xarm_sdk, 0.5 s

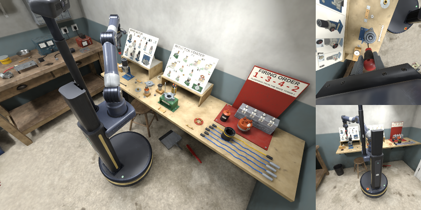R 473 397 1173, -2 0 -100, -86 -51 1, 31. Base. Camera -321 -719 1771, 53 44 -73, 63 -77 0
arm.set_servo_cartesian([473.4, 396.9, 1172.9, 179.2, 0.7, -59.4])
arm.set_gripper_position(240)
base.move(0.0, 0.0, 0.0)

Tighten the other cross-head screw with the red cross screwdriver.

arm.set_servo_cartesian([473.4, 396.5, 1171.1, 179.6, 0.2, -116.6])
arm.set_gripper_position(170)
base.move(0.0, -0.1, 0.0)
